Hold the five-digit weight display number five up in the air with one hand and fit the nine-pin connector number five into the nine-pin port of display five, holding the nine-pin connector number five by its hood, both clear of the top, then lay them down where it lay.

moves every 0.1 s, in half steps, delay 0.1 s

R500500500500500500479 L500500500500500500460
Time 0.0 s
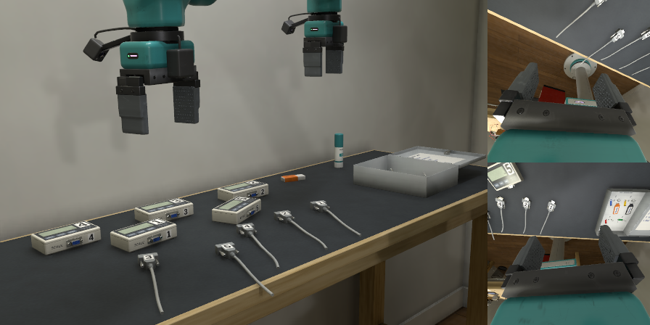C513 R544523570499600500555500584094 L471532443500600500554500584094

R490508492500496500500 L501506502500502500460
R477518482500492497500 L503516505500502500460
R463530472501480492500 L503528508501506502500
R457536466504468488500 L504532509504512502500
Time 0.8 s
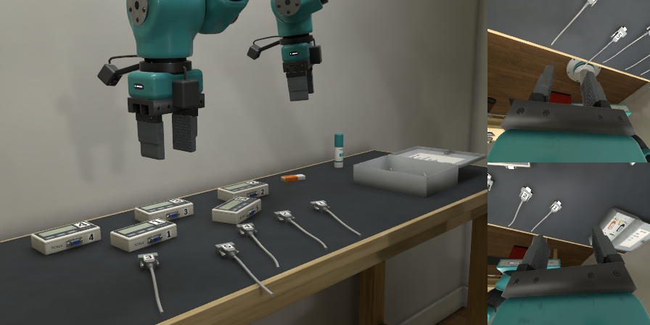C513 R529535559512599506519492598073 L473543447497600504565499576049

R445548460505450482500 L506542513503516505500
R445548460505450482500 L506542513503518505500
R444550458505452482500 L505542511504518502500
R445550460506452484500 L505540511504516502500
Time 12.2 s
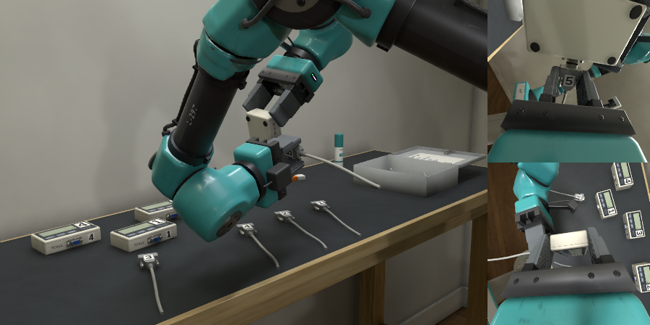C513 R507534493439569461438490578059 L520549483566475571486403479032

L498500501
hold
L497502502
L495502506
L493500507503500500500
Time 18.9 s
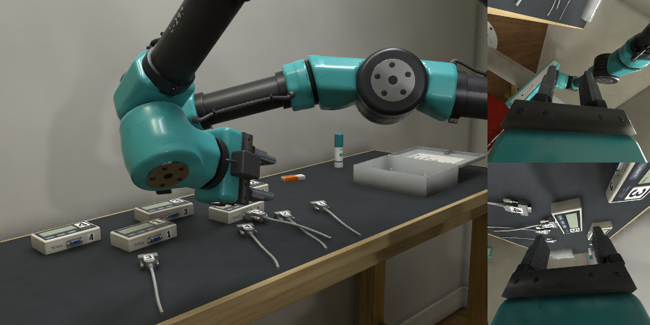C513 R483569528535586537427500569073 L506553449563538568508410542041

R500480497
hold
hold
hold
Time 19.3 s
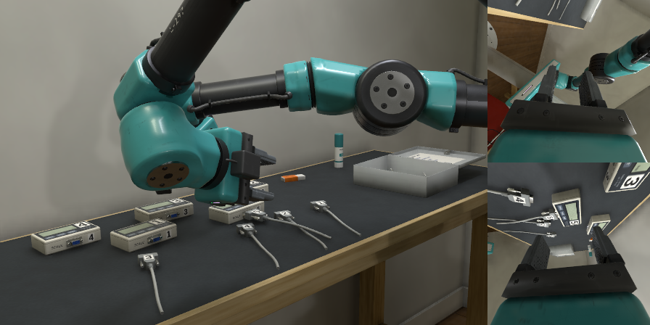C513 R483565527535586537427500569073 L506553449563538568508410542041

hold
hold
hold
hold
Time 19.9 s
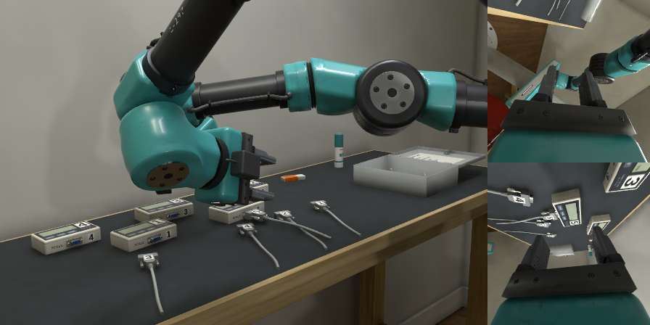C513 R483565527535586537427500569073 L506553449563538568508410542041

done
